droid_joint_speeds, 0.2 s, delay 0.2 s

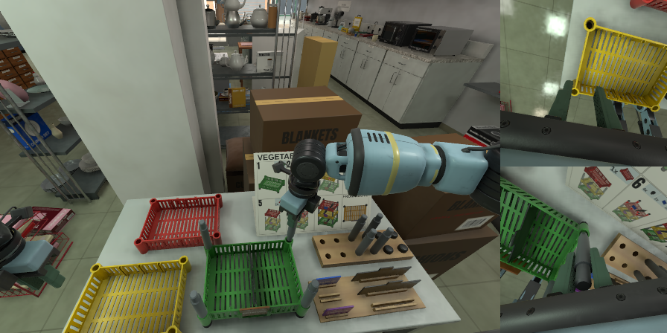R joints 107 39 -100 104 86 -80 24, 469 -174 190, 0 0 -100, 67 -74 0, 21. L joints 99 79 -91 119 -97 82 -141, 379 397 194, -1 0 -100, -3 -100 0, 32. Torso joints 468. Base. Head -7 40. Camera 157 -11 657, 76 -10 -64, -13 -99 0

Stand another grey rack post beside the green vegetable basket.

[-0.04, 0.00, -0.01, -0.01, -0.04, 0.03, 0.00, 1.00, 0.00, 0.00, 0.00, 0.00, 0.00, 0.00, 0.00, 0.71, 0.000, 0.000, 0.000, 0.00, 0.00, 0.00]
